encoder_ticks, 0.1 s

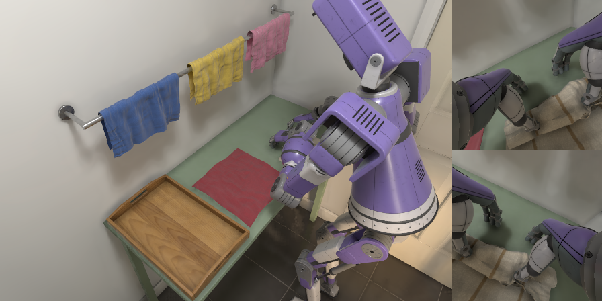R joints 0 36 -2 122 29 -57 26, 373 -238 22, 1 21 -98, 100 -1 1, 76, tips 15 2 125, 21 92 126, 4 92 125, -12 92 122. L joints 42 5 -70 101 -9 -82 76, 374 -132 20, 1 -20 -98, -100 1 -1, 76, tips 15 -1 124, 21 -92 125, 4 -92 125, -13 -93 121. Torso joints 482. Base. Camera -116 832 972, 49 -55 -68, -76 -65 -2
2046,2460,2020,3435,2377,1404,2340,76,15,2,125,21,92,126,4,92,125,-12,92,122,2525,2109,1256,3199,1940,1118,2908,76,15,-1,124,21,-92,125,4,-92,125,-13,-93,121,482,0,0,2048

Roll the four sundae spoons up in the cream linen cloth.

2061,2459,2015,3424,2379,1403,2338,75,15,2,125,21,92,126,4,92,126,-12,93,122,2530,2106,1262,3190,1946,1125,2904,76,15,-1,125,21,-91,125,4,-92,125,-13,-93,122,482,0,0,2048
